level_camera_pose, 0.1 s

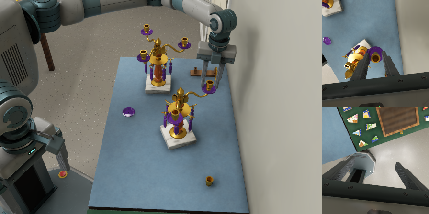R -258 641 384, 0 100 0, -50 0 -87, 128. L 185 812 931, -6 100 -2, 99 5 -15, 40. Base. Camera 1821, 0 71 71, 100 0 0
R436660346500600500450500413128 L546703483494600498599505485040 B500500500

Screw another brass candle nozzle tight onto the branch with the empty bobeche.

L546703483494600498589504456023
